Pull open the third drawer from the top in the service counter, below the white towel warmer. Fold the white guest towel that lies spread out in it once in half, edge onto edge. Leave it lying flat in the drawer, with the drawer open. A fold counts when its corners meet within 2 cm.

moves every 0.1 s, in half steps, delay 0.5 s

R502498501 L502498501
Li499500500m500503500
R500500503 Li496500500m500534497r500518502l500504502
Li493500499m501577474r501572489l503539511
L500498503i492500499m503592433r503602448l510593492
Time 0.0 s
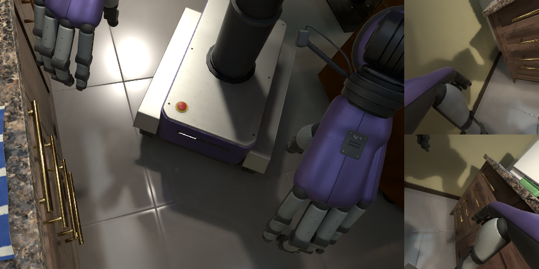C563 R468670386500600500471500404168t526481716i537682718m507683719r478684713l451681680e437630531 L574658303500600500529500596168t526518716i537318718m507317719r478316713l451319680e661650403

Li494499499m503564426r504584408l513604443
Lm503525450r503536422l509563421
Li499500500r501505461l502515441
Lm500501490l500498479
Lm500500492r501500497l501499496
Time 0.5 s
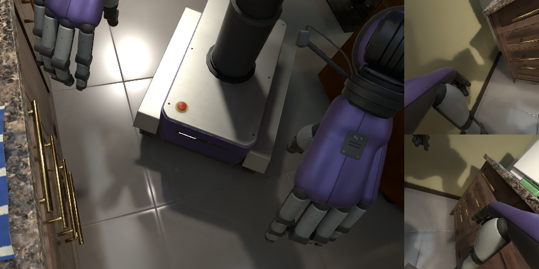C563 R468671386500600500471500404168t526481716i537682718m507683719r478684713l451681680e437630531 L574658303500600501529500596127t526519716i528318717m509412669r480413677l457396683e661650403

Ll501500497
hold
Ll501500497
Ri497500500m500478499r500492501l500499500 Ll501499498
Ri494500500m500431482r500452497l502474510 Ll500499498
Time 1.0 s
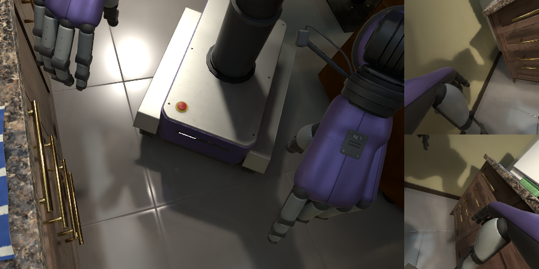C563 R468671386500600500471500404168t526481716i537682718m507683719r478684713l451681680e437630531 L574658303500600500529500596122t526519716i527317717m511424632r482430617l463433610e661650403

Ri491500499m502404441r502398459l509421502
Rm504426417r504403415l513394459
Rm503468436r508450416l510424419
Rr503493454l507475429
Ri499500500m501499493r500499489l501500471
Rm500500498r500500496l501500496
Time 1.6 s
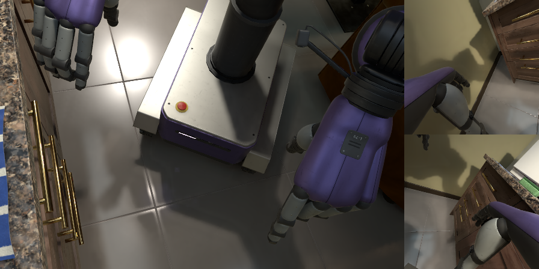C563 R468670386500600500471500404148t526482716i532682718m507629708r477647712l452662688e437630531 L574658303500600500529500596122t526519716i527317717m511424630r483430616l463432605e661650403

Rr499500496l501500497
Rr500500496l501500497
Rr500499497l501500497
Rl500501498
Rl500501498
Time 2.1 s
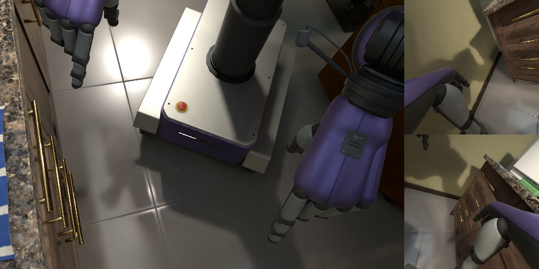C563 R468670386500600500471500404122t526481716i527683717m511576631r483571622l463567610e437630531 L574658303500600500529500596122t526519716i527317717m511424630r483430616l463432605e661650403

Rr500500499
hold
hold
hold
hold
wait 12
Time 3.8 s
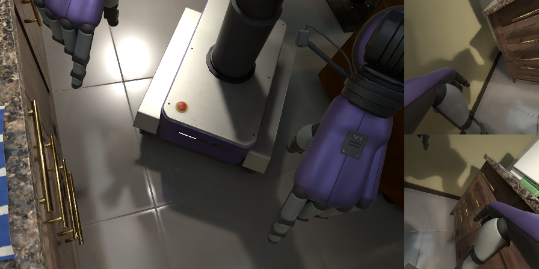C563 R468671386500600500471500404122t526481716i526682717m511576630r483570616l463568605e437630531 L574658303500600500529500596122t526519716i527317717m511424630r483430616l463432605e661650403

hold
hold
hold
hold
hold
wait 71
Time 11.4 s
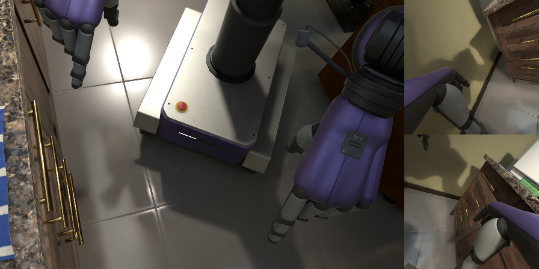C563 R468671386500600500471500404122t526481716i526682717m511576630r483570616l463568605e437630531 L574658303500600500529500596122t526519716i527317717m511424630r483430616l463432605e661650403

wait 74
Rt500502501i500491502 L489504504497502503500t500498501i500509502e514496483
Rt500510502i500483502 L474512506493506505500t500490501i500518502e522498490
Rt500513501i500484501 L452522509489512509500t500486501i500517501
Rt500513501i500488500 L431530512484516515500t500487501i500512500
Ri500488500 L420538516479518519500i500512500
Ri500488500 L416542515477520520500i500513500
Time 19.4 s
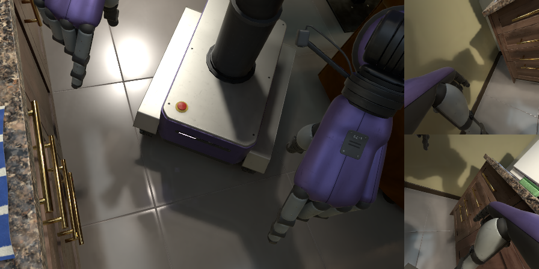C563 R468670386500600500471500404118t526482716i526676719m511576630r483570616l463568605e437630531 L572659303499600499530501595118t526518716i527324719m511424630r483430616l463432605e662650402

Rt500504498i500488500 L413544515478520523500t500496498i500513500
Rt500510500i500488500 L412544517476520525500t500490500i500513500
Rt500511500i500488500 L413544518476520525500t500488500i500513500
Rt500511500i500488500 L413542515478520526500t500488500i500512500
Rt500510500i500488500 L413544515478520526500t500489500i500512500e515500505
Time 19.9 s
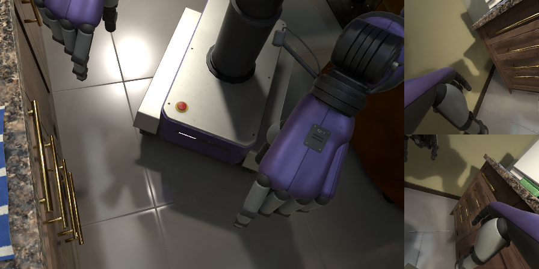C563 R468670386500600500471500404091t527498718i527652719m511576630r483570616l463568605e437630531 L551668304486598485545520587090t526503718i527349719m511424630r483430616l463432605e667651410

Rt500511500i500495500 L415546514478520526500t500489500i500512500
Rt500511500i500495500 L415544514478520526500t500489500i500512500
Rt500511500 L415544514478520526500t499489500i499511500
Rt500511500 L415544514479522524500t499489500i499512500
Rt500499500 L415546514479522524500t500489500i500505500
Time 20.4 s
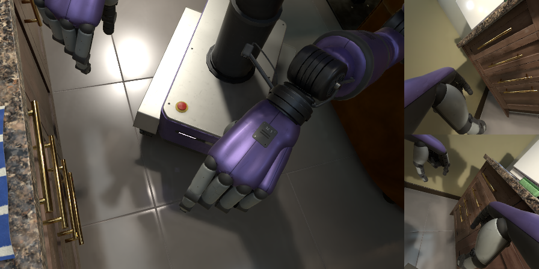C563 R468670386500600500471500404066t527513718i527635719m511576630r483570616l463568605e437630531 L528679306467591473554541573064t527486718i527367719m511424630r483430616l463432605e671652416

Rt500505499i500492499m500500498r500500498l500501498 L413544512480520523500t500488500i500506500
Rt500503500i499500500m501500500r499500500l500500499 L414546511479520521500t501487500
Rt500506500m500500501 L416544509480520520500t500486500
Rt500504500r500500501 L418544509484518518500t501494499i501505499m499500500r500500499l501500499
Ri500501500 L421540506487516515500t500498500i500501500
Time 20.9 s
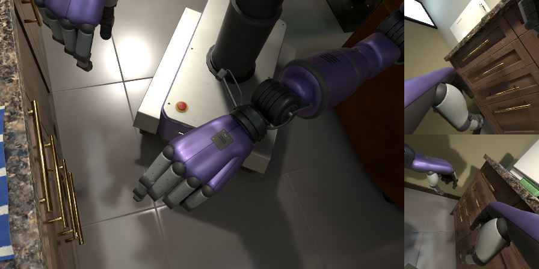C563 R468670386500600500471500404049t527528718i527630720m511576630r483570616l463568605e437630532 L502691309445576465556565551038t526468718i527384720m511424630r483430616l463432605e666652414

L425538502491514511500t500497499i501503499e402464421
L436534495493510505500t501488498i502510497m499500496r499499496l500499497e411456413
L447532489497506500500t499496500i500499500m499500501r499500500l500499500e414452419
L455526488500504497500t500497499i501503499m499500499r500500499l500500499e416450428
L461522487t499503502i499495502m499499503r500500503l501501502e417448440
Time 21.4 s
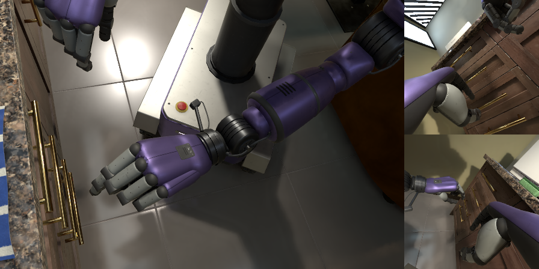C563 R468670386500600500471500404044t527533718i526630720m511576630r483570615l462568604e437630531 L478702311426557464550582527021t527454717i528389719m510424629r483430615l463432604e645649405

L469516490502502494500t500499501i500500501e423450452
L480510493t500498501e433458464
L489504498501500496500t500494500i501504500m499500500e457472476
Li501504500e473482485
Lt499495500i501504500m498500500
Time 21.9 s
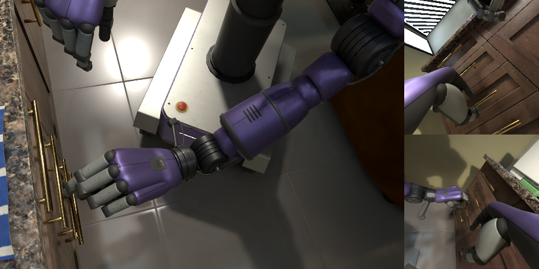C563 R468670386500600500471500404044t527534717i526630719m511576630r483570615l462568604e437630532 L463710308421550465546586521013t527447717i529392718m509424629r483430614l463432603e623638389

Lt500496500i501504500
Lt500496500i501504500
Lt500496500i501504500
Lt500496500i501504500m499500500
R502498504 L503492505t500495500i501504500
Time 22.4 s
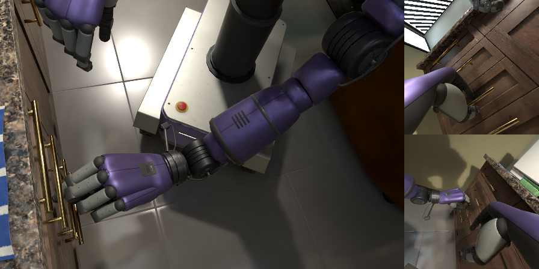C563 R468670386500600500471500404044t527534717i526630719m511576630r483570615l462568604e437630531 L460713306422552465547585521007t526442718i531394720m508424630r483430616l463432605e617634386

Lt500495500i501504500
Lt500501500i501504500
Li500504500
Lt500501499i500504500
Li499504500m501500500
